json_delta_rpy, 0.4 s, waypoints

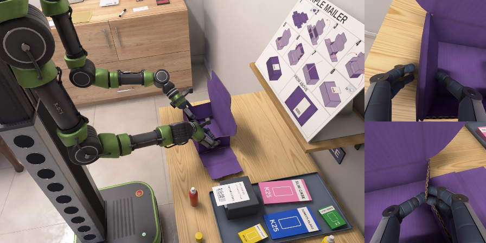R 574 -80 37, 72 -6 -69, -7 -100 0, 0, tips 0 -5 141, 12 12 146, -12 8 144. L 520 121 33, 52 -6 -85, 7 -99 11, 42, tips 0 30 145, 12 -29 146, -12 -29 146. Base. Camera 328 -877 945, 10 72 -68, 98 -20 -8

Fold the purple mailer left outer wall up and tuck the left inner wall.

{"right": {"position": {"x": -4.5, "y": 0.9, "z": -12.4}, "rotation": {"roll": 0.2, "pitch": 1.2, "yaw": 0.4}, "thumb": {"thumb_x": 0.0, "thumb_y": 14.7, "thumb_z": -8.4}, "index": {"index_x": 0.0, "index_y": -18.9, "index_z": -8.1}, "middle": {"middle_x": 0.0, "middle_y": -15.7, "middle_z": -7.1}}, "left": {"position": {"x": 1.3, "y": 3.4, "z": -2.3}, "rotation": {"roll": 0.3, "pitch": -0.1, "yaw": -0.3}, "grip": 0.22, "thumb": {"thumb_x": 0.0, "thumb_y": -9.1, "thumb_z": -1.8}, "index": {"index_x": 0.0, "index_y": 6.6, "index_z": -1.0}, "middle": {"middle_x": 0.0, "middle_y": 6.6, "middle_z": -1.0}}, "base": {"forward": 0.1, "left": -0.2, "turn_left": 0.0}}
